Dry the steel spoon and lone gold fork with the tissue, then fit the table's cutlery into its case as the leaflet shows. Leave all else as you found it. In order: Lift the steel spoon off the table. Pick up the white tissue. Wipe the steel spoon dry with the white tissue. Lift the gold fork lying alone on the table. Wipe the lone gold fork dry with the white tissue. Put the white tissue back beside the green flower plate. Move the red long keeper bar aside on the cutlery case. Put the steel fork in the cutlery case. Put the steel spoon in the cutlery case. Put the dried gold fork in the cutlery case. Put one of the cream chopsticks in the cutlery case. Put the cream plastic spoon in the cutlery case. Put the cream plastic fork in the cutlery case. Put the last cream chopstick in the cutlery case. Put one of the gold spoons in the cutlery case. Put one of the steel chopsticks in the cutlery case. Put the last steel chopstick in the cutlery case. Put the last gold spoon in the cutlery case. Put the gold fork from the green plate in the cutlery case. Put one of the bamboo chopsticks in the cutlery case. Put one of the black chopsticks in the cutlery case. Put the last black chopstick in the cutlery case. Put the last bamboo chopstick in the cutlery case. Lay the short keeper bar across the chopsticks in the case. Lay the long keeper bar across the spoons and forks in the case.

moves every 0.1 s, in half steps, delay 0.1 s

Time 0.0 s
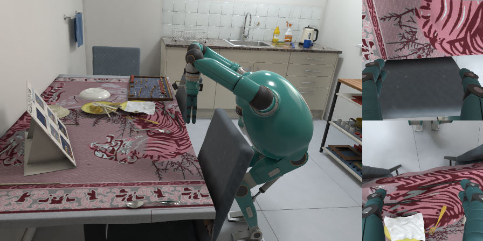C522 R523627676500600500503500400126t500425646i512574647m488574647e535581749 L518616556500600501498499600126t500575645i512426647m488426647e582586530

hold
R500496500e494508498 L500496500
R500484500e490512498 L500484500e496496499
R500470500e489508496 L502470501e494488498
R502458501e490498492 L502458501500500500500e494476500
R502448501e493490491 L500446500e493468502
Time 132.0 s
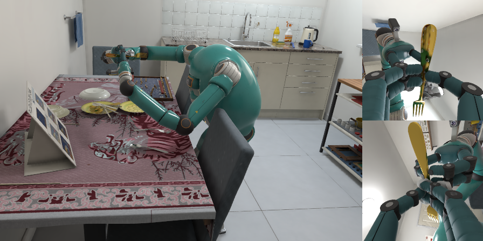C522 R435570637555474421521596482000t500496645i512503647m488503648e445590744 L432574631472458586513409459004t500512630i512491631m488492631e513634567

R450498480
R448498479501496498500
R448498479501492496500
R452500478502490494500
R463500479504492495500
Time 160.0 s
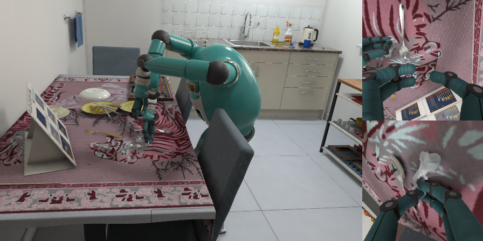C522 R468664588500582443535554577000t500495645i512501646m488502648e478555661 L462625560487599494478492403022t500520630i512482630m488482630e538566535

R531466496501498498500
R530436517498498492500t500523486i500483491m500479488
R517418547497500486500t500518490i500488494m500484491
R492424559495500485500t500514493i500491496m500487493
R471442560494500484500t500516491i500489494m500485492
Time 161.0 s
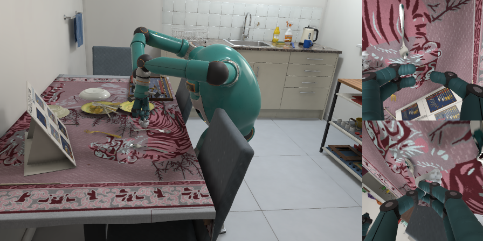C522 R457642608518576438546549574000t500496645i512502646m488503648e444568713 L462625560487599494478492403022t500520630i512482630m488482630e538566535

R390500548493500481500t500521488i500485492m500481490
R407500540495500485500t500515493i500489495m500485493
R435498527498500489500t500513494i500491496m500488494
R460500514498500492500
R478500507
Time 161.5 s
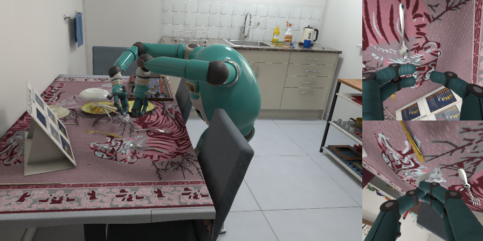C522 R435641618529570435552545572000t500495646i512502647m488503648e442583724 L462625560487599494478492403022t500520630i512482630m488482630e538566535

hold
R500500500
hold
hold
hold
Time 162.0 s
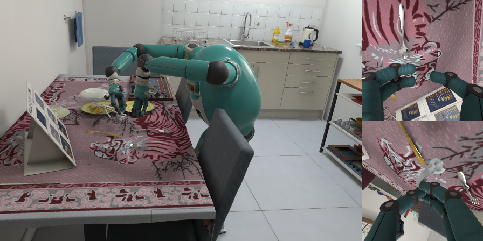C522 R432641619530570435553545572000t500495646i512502647m488503648e442584724 L462625560487599494478492403022t500520630i512482630m488482630e538566535

hold
hold
hold
hold
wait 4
R482514495501500506500
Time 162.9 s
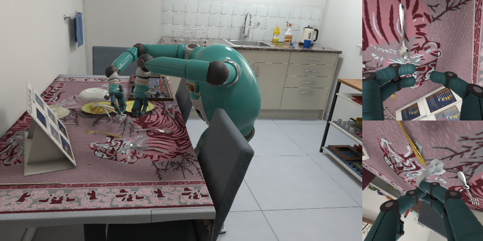C522 R432641619530570435553545572000t500495646i512502647m488503648e442584724 L462625560487599494478492403022t500520630i512482630m488482630e538566535

R460528491503498509500
R441542488505498515500
R427550484504498519500
R423554483506498520500t500514493i500490495m500486493
R425552480506498520500t500517491i500488494m500484492
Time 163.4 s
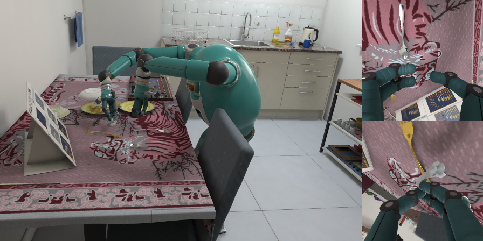C522 R416652615521576438545549575000t500495646i512502647m488503648e443591712 L462625560487599494478492403022t500520630i512482630m488482630e538566535

R438546474506498516500t500519489i500486492m500482490
R453542470505500510500t500521487i500484491m500480489
R469530470t500524486i500482490m500478488
R482522476t500526484i500481489m500476487
R493510486
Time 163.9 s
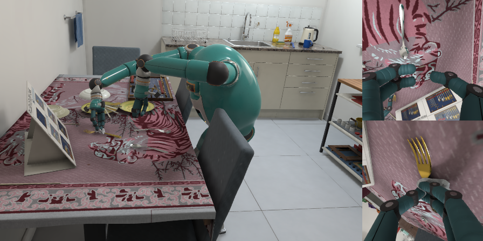C522 R404660608515578440540551576000t500496645i512502646m488503648e451600690 L462625560487599494478492403022t500520630i512482630m488482630e538566535

R499508494
hold
hold
hold
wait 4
R506506499501498503500
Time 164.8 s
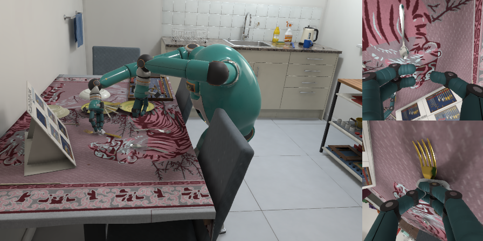C522 R403660607515579440540551576000t500496645i512502646m488503648e453600687 L462625560487599494478492403022t500520630i512482630m488482630e538566535

R515502495504498512500
R527498491504500519500
R541496488504500517500
R546496487502500508500t500525485m500477487
R548496486t500519489i500486493m500482490
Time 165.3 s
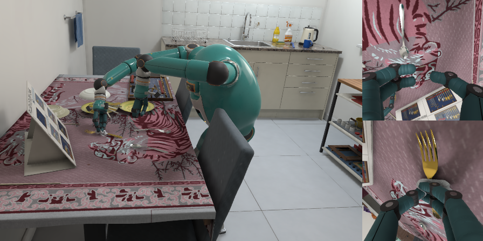C522 R408660606506582443534552578000t500496645i512502646m488503648e447594698 L462625560487599494478492403022t500520630i512482630m488482630e538566535

R549500487499500502500t500514493i500490495m500487493
R551500488500498504500t500512494i500491496m500488494
R554504487501498506500
R552506486t500513494
R555510485
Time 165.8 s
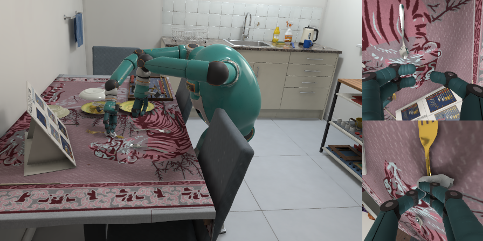C522 R422661603503582443532553579000t500495645i512502646m488503648e446588701 L462625560487599494478492403022t500520630i512482630m488482630e538566535

R553510484
R554506487
R554502487m500487493
R549500487t500515492i500489495m500486492
R539498487t500513494i500491496m500487494
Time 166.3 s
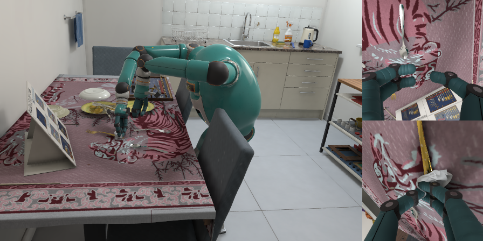C522 R437663599503583444532553579000t500495645i512502646m488503648e447581696 L462625560487599494478492403022t500520630i512482630m488482630e538566535

R529498492498500499500
R514500497
hold
R500500500
hold
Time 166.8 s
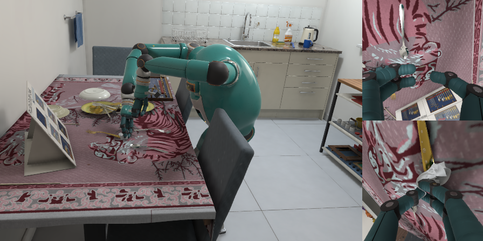C522 R442663597503582443532553578000t500495646i512502646m488504648e447579695 L462625560487599494478492403022t500520630i512482630m488482630e538566535

R502492501
R511472505
R506452516
R465442544499500494500
R419444569498500489500t500513493i500490495m500486493
R390458581497500486500t500514492i500489495
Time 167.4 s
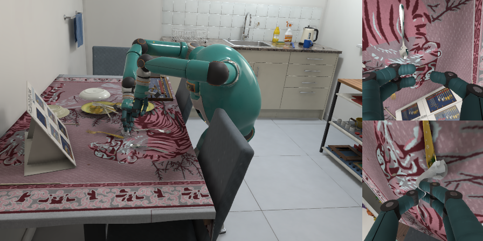C522 R438652604505582443534553578000t500495646i512502646m488503648e444575707 L462625560487599494478492403022t500520630i512482630m488482630e538566535

R387472572497500486500t500517491i500487494m500483491
R398488555498500489500t500518490i500486493m500482491
R417498539498500492500t500516492i500488494m500485492
R442504527499500494500t500513493i500490495m500487493
R467504514t500513494i500491496
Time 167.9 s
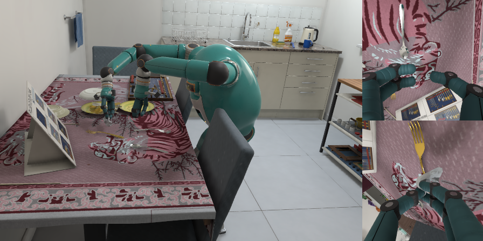C522 R413647619514579440539551577000t500495645i512502646m488503648e443585716 L462625560487599494478492403022t500520630i512482630m488482630e538566535

R487502506501500498500
Rm500487494
hold
hold
hold
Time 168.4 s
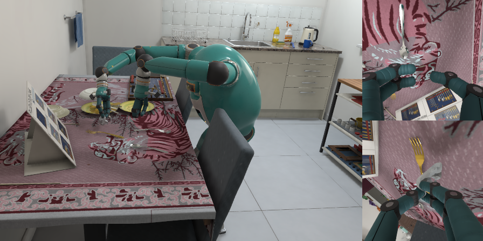C522 R410647620515579441539551577000t500495646i512502646m488504648e443586715 L462625560487599494478492403022t500520630i512482630m488482630e538566535

hold
hold
hold
hold
hold
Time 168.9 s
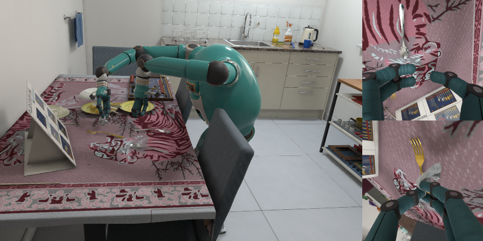C522 R410647620515579441539551577000t500495646i512502646m488504648e443586715 L462625560487599494478492403022t500520630i512482630m488482630e538566535

hold
hold
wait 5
R497514491
R496528481498500499500
R494544470
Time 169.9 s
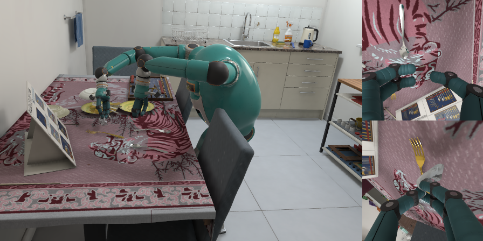C522 R410650618515579440539551577000t500495646i512502647m488504648e443589712 L462625560487599494478492403022t500520630i512482630m488482630e538566535

R491552463499500497500
R488548459
R485534461
R487522472
R492514483
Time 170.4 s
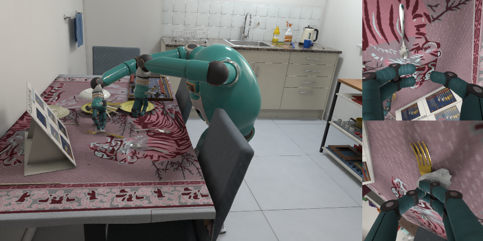C522 R407659609516578440540551577000t500495646i512503647m488504648e448597698 L462625560487599494478492403022t500520630i512482630m488482630e538566535

R494506491
hold
hold
hold
hold
R503502499
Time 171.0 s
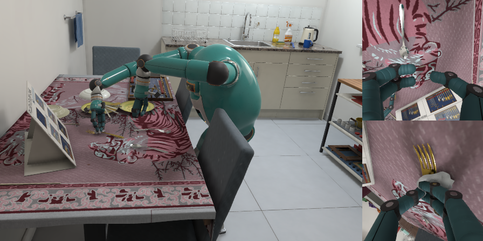C522 R406660607516578440540551576000t500495646i512502647m488503648e451599691 L462625560487599494478492403022t500520630i512482630m488482630e538566535

R503504499
R502506501
R504508498502500501500t500515492i500489494m500485492
R515504495503500509500t500518490i500487493m500483491
R530500491505500518500t500520488i500485492m500481490
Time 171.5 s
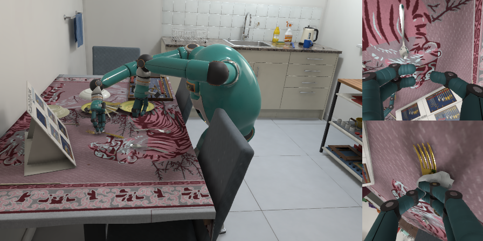C522 R407661607513579440538551577000t500495646i512502646m488503648e449598694 L462625560487599494478492403022t500520630i512482630m488482630e538566535

R541498488504500519500t500522486i500483491m500479488
R546496487504500517500t500524485i500481490m500477487
R549498487t500525484i500481489m500476486
R549500487500498500500t500523486i500482491m500478488
R549500487500498500500t500518490i500487493m500483491
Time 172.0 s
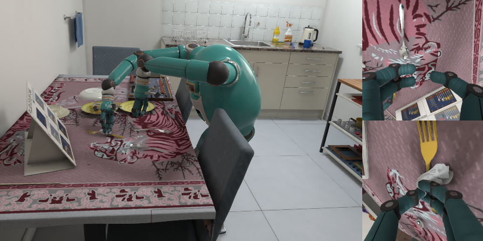C522 R418661604504582443533553578000t500496645i512502646m488503648e446590701 L462625560487599494478492403022t500520630i512482630m488482630e538566535

R553500484500500504500t500512494i500491496m500487494
R556502484
R555504485
R555506485
R555506485500498500500
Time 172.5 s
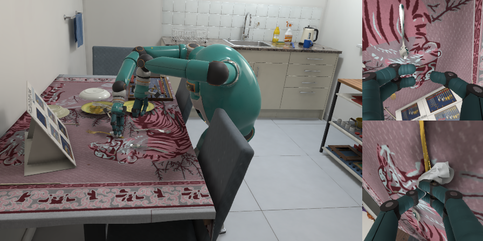C522 R432662600502582443532553578000t500495645i512502646m488504648e446583699 L462625560487599494478492403022t500520630i512482630m488482630e538566535

R555506485
R552508486
R545508489
R534508491
R518504495
